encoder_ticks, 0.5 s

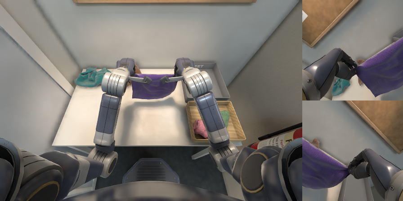R joints 30 24 -51 115 -5 -73 25, 540 -131 1064, 42 1 -91, 91 2 42, 0, tips 15 38 124, 22 45 124, 4 50 126, -13 47 122, -28 49 109. L joints -19 18 0 113 -16 -71 13, 541 90 1062, 42 -2 -91, -91 4 -42, 2, tips 15 -33 124, 22 -50 126, 4 -49 126, -13 -47 122, -28 -49 109. Torso joints 661. Base. Head 0 58. Camera 100 -2 1508, 53 0 -85, 0 -100 0
2391,2321,1473,3360,1990,1218,2336,0,15,38,124,22,45,124,4,50,126,-13,47,122,-28,49,109,1829,2255,2048,3334,1871,1240,2201,2,15,-33,124,22,-50,126,4,-49,126,-13,-47,122,-28,-49,109,661,0,0,2048,2047,2708

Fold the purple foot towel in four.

2390,2323,1474,3360,1990,1216,2337,0,16,53,118,20,39,121,4,44,123,-13,47,122,-28,49,109,1830,2254,2048,3333,1872,1241,2199,0,17,-51,118,20,-39,121,4,-43,123,-13,-47,122,-28,-49,109,661,0,0,2048,2047,2708
